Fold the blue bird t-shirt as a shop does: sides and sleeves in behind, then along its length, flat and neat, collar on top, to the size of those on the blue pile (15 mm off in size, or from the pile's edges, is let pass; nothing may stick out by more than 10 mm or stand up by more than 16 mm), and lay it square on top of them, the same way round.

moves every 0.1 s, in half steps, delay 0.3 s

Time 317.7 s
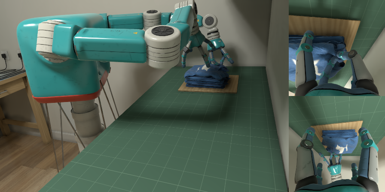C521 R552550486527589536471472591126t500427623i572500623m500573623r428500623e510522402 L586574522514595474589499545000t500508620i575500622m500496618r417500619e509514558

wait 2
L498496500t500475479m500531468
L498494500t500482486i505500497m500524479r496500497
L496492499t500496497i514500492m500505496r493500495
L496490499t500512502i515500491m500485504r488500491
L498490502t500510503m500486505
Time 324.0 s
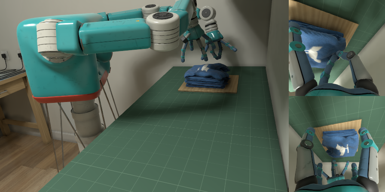C521 R553548493524596518480487597126t500427623i572500623m500573623r428500623e512514419 L584564523516595473578504562002t500508623i596500608m500492623r404500608e509507565

hold
hold
hold
L498500500
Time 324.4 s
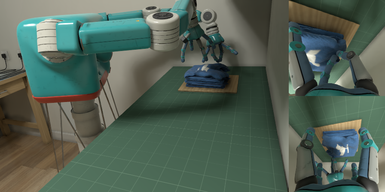C521 R553548493524596518480487597126t500427623i572500623m500573623r428500623e512514419 L585568522516595474579504561002t500508623i596500608m500492623r403500608e509509562

L498504498
L498508498
L498508498
L498508498
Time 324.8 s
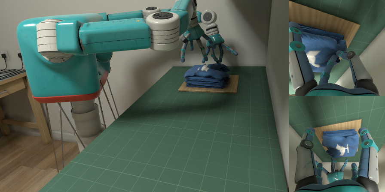C521 R553548493524596518480487597126t500427623i572500623m500573623r428500623e512514419 L585568522516595474579504561002t500508623i596500608m500492623r403500608e509510562

L498508498
L498508498
L498508500
L498508500498502498500
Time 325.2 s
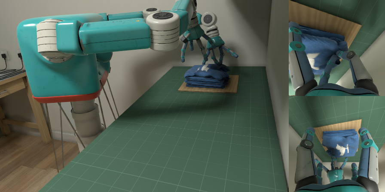C521 R553548493524596518480487597126t500427623i572500623m500573623r428500623e512514419 L585571522516595474579504561002t500508623i596500608m500492623r403500608e509511561

L498508498
L500508498
L498508498
L498508498
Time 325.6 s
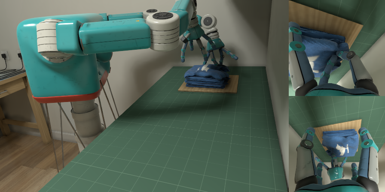C521 R553548493524596518480487597126t500427623i572500623m500573623r428500623e512514419 L585574521516595473580503560002t500508623i596500608m500492623r403500608e509513561

L498508498
L498508498
Lt500501500
L498500500
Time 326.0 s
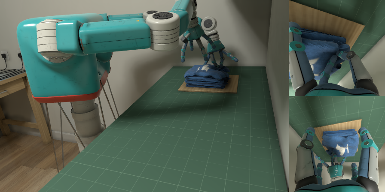C521 R553548493524596518480487597126t500427623i572500623m500573623r428500623e512514419 L586576521516595473580503560002t500508623i596500608m500492623r403500608e509514560

hold
Lt500501501
hold
Lm500499500
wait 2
L498492500502500500500
L498484500
L498476500503500503500t500501501
L496472501503500503500t500501500
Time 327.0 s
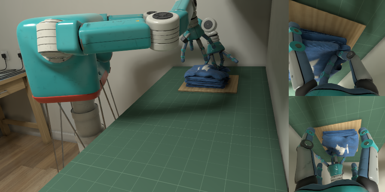C521 R553548493524596518480487597126t500427623i572500623m500573623r428500623e512514419 L586577521516595473580503560002t500508623i596500608m500492623r403500608e509515560

L494470501504502501500t500500499
L492472506506502501500t500499499
L491472504505500503500
L487472503505500503500
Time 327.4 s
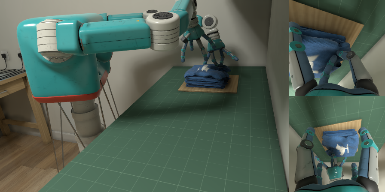C521 R553548493523596518480487597126t500427623i572500623m500573623r428500623e512514419 L585574520515596475580503560004t500509624i596500608m500492623r403500608e509513558

L484474507503502503500
L484476509503502503500
L482478508505502503500
L480482508505500503500
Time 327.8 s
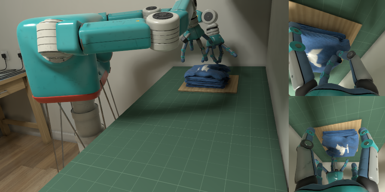C521 R553548493524596518480487597126t500427623i572500623m500573623r428500623e512514419 L583568521513597479580502560003t500508623i596500608m500491623r403500608e509509560

L479484510503500503500
L479486510503502503500
L482490508503502503500
L484492507503500503500
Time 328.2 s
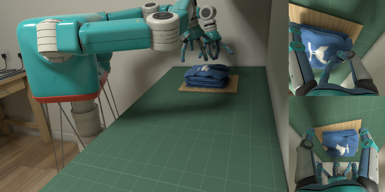C521 R553548493524596518480487597126t500427623i572500623m500573623r428500623e512514419 L580564523511598482581502559003t500508623i596500608m500491623r403500608e509505564

L488494506
hold
hold
hold
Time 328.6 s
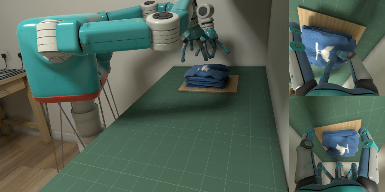C521 R553548493523596518480487597126t500427623i572500623m500573623r428500623e512514419 L576562525508599485581502558003t500508623i596500608m500491623r403500608e508502568

L494500499
L490504498
L488508499502500500500
L490510500
L490512498502500500500
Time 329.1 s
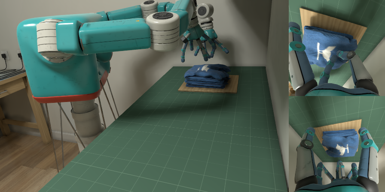C521 R553548493524596518480487597126t500427623i572500623m500573623r428500623e512514419 L576562525508599485581502558003t500508623i596500608m500491623r403500608e508502569

L490514500
L492514500502500502500
L494514501
L496512499502500500500
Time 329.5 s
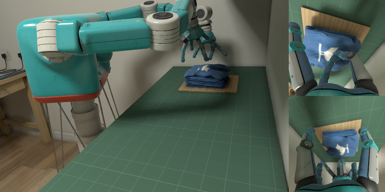C521 R553548493524596518480487597126t500427623i572500623m500573623r428500623e512514419 L573565525508599486581502558003t500508623i596500608m500491623r403500608e508502571

L498510500
hold
L498500500
hold
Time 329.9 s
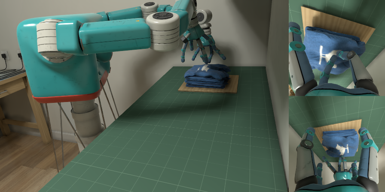C521 R553548493524596518480487597126t500427623i572500623m500573623r428500623e512514419 L572569525507599487581502558003t500508623i596500608m500491623r403500608e508504571

hold
L498500500
L498504500
L496506501
L496508501
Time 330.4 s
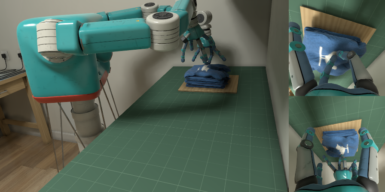C521 R553548493524596518480487597126t500427623i572500623m500573623r428500623e512514419 L572570525507599488581502558003t500508623i596500608m500491623r403500608e508505570

L498508500
L496508499500500502500
L496508499
L496508499
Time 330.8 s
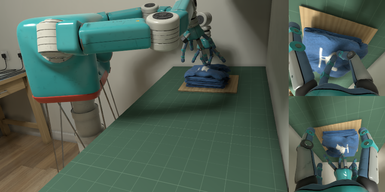C521 R553548493524596518480487597126t500427623i572500623m500573623r428500623e512514419 L572572525507599488581502558003t500508623i596500608m500491623r403500608e508506571

L498508500
L498508500
L496508499
L496508499
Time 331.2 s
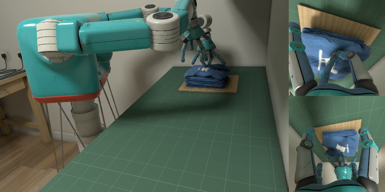C521 R553548493524596518480487597126t500427623i572500623m500573623r428500623e512514419 L572574525506599487581503558003t500508623i596500608m500492623r403500608e508507570

L498506502
Lm500500501
Lt500501501
hold
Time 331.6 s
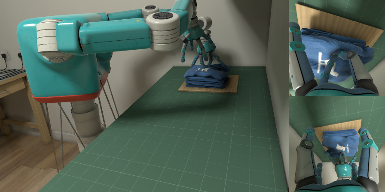C521 R553548493524596518480487597126t500427623i572500623m500573623r428500623e512514419 L571576525506599487581503558002t500508623i596500608m500492623r403500608e508508570

L498498500502502500500
hold
L498500500500500500500m500498501
hold
L498492502
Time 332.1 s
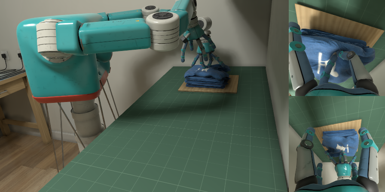C521 R553548493524596518480487597126t500427623i572500623m500573623r428500623e512514419 L571577525506599488581503558002t500508623i596500608m500493623r403500608e508508570

L498484500m500497501
L498478500502498500500
L498474500
L498472498m500499500
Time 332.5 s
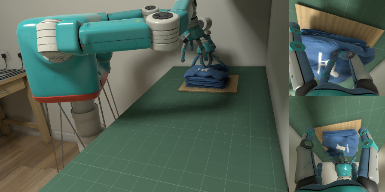C521 R553548493524596518480487597126t500427623i572500623m500573623r428500623e512514419 L571576525505599488581503558002t500509624i596500608m500493623r403500608e508508570

L499470496502498500500m500501499
L499470496
L497472495502498500500
L497472495
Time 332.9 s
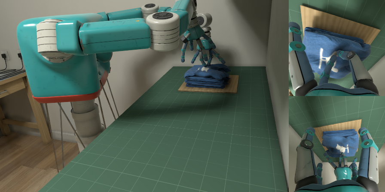C521 R553548493524596518480487597126t500427623i572500623m500573623r428500623e512514419 L571572525505599489581502559005t500509624i596500608m500490624r403500608e508506570

L497474493502498500500
L497478493
L498480491502500500500
L498482491502498500500
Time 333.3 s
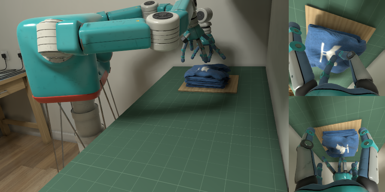C521 R553548493524596518480487597126t500427623i572500623m500573623r428500623e512514419 L571566524505599490580502560004t500509624i596500608m500492623r403500608e508502569

L498484491
L497488493
L499490496502500500500
L499492496
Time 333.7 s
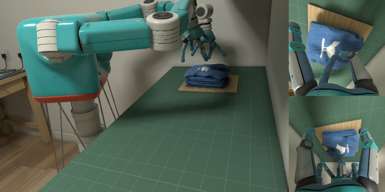C521 R553548493524596518480487597126t500427623i572500623m500573623r428500623e512514419 L571562522505600492579501561004t500509624i596500608m500492623r403500608e508500567

hold
hold
L498498502
hold
